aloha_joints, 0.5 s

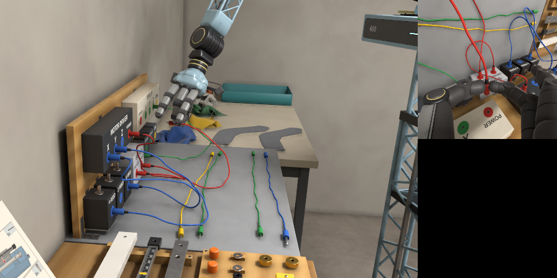R joints 47 65 32 105 25 7 -126, 740 -118 175, 38 39 -84, 29 81 51, 4, tips 0 -16 158, 30 94 176, 0 12 161, -30 94 177. Torso joints 838. Base. Camera 880 1143 529, -18 -94 -30, -98 18 4
[0.820, 1.143, 0.563, 1.837, 0.442, 0.130, -2.197, 0.03, 0.000, -0.016, 0.158, 0.030, 0.094, 0.176, 0.000, 0.012, 0.161, -0.030, 0.094, 0.177, 0.838, 0.000, 0.000, 0.000]

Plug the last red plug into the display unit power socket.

[0.791, 1.158, 0.542, 1.758, 0.481, 0.210, -2.240, 0.00, 0.000, -0.005, 0.151, 0.030, 0.092, 0.177, 0.000, -0.008, 0.148, -0.030, 0.092, 0.178, 0.838, 0.000, 0.000, 0.000]
